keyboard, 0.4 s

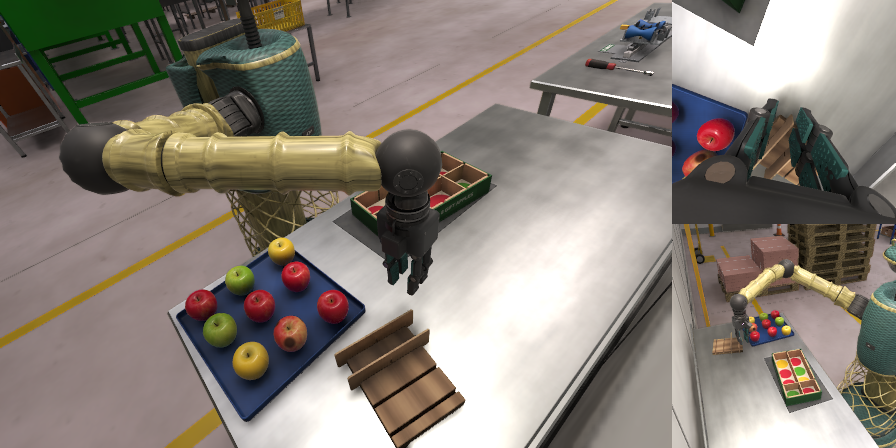R 60 481 382, 0 100 1, 76 0 -65, 27. Camera 599, -9 67 74, 99 14 0

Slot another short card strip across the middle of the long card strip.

> a33 f12 s81 e16
